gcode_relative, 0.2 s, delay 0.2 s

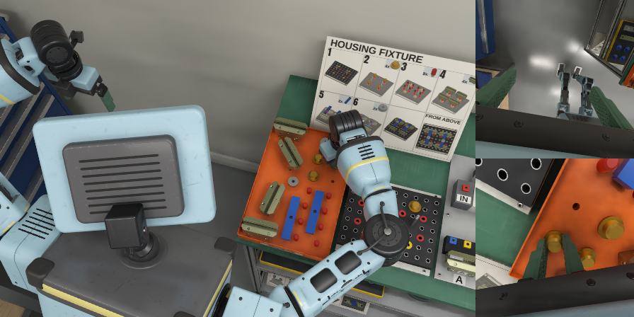R 602 -306 38, 1 0 -100, -71 70 -1, 23. L 414 293 361, 0 0 -100, 0 -100 0, 110. Base. Camera -37 -343 1294, 40 22 -89, 35 -93 -8

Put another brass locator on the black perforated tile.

T1 G91 G1 X0.2 Y-0.1 Z24.6 A0.0 B0.0 C0.0 S0.0
